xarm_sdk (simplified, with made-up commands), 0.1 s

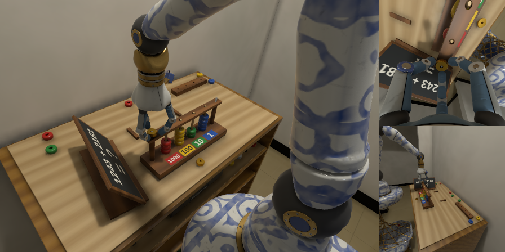R 440 15 156, 1 0 -100, -99 16 -1, 31, tips 0 -24 147, 20 12 146, -20 12 147. Base. Camera 75 305 570, 49 -59 -64, -71 -70 10
arm.set_servo_cartesian([440.4, 15.2, 156.3, -179.6, -0.2, -99.3])
arm.set_gripper_position(188)
arm.move_thumb(0.0, -23.6, 146.8)
arm.move_index(20.5, 11.9, 146.4)
arm.move_middle(-20.4, 12.3, 147.0)
base.move(0.0, 0.0, 0.0)

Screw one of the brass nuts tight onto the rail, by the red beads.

arm.set_servo_cartesian([440.6, 15.2, 156.1, -179.7, -0.2, -97.6])
arm.set_gripper_position(185)
arm.move_index(20.4, 11.9, 146.4)
arm.move_middle(-20.3, 12.3, 147.1)
